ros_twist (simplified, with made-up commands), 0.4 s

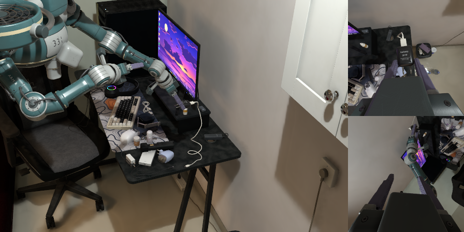R 353 133 1385, 5 95 -31, -84 -13 -53, 62. L 435 430 1090, 35 35 -87, 70 -71 0, 41. Camera 1054 -1221 2156, -31 78 -54, 92 38 3

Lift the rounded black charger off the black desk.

right_twist: {linear: {x: 0.001, y: 0.000, z: 0.007}, angular: {x: 0.00, y: 0.00, z: 0.00}}
right_gripper: {position: 0.062}
left_twist: {linear: {x: 0.000, y: 0.001, z: 0.007}, angular: {x: 0.00, y: 0.00, z: 0.00}}
left_gripper: {position: 0.031}
